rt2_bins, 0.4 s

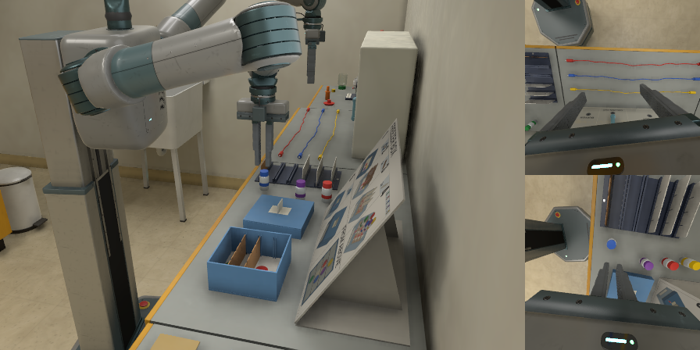R 429 -53 108, 0 -1 -100, 98 -18 0, 18. L 561 448 242, 0 0 -100, 0 100 0, 128. Base. Camera 520 -1123 539, -8 91 -40, 100 8 -1

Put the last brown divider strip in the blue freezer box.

0 126 209 123 128 128 128 220 128 128 128 128 128 128 0 128 128 128
